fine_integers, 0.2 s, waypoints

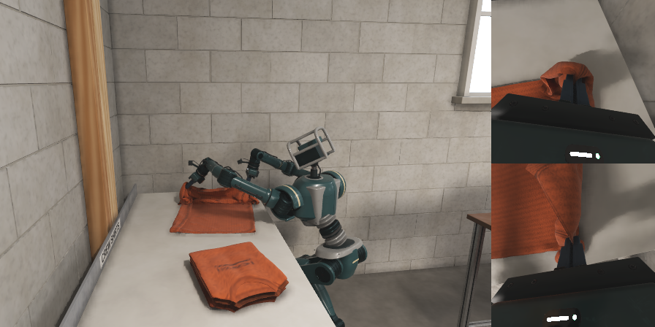R 430 113 905, 19 25 -95, 77 -64 -1, 3. L 676 361 907, 63 29 -73, 42 -91 1, 3. Base. Camera -989 1541 1527, 69 -69 -23, -71 -71 0
42994,11283,90474,-26872,-12595,-4255,254,67562,36067,90721,-27175,-6068,-10865,284,0,0,0

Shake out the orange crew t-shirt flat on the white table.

43070,11201,90434,-26857,-12569,-4234,45,67641,35980,90692,-27164,-6050,-10844,45,3303,-2474,-1
